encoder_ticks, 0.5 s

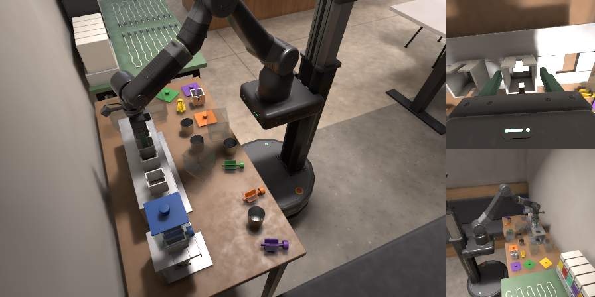R joints -15 51 66 0 63 15, 662 90 171, 0 0 -100, -1 -100 0, 76. Torso joints 475. Base. Camera 652 853 912, -24 -61 -76, -92 39 -1
1881,2632,2795,2045,2763,2223,76,475,0,0,2048

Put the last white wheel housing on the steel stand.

1897,2561,2829,2044,2800,2173,83,475,0,0,2048
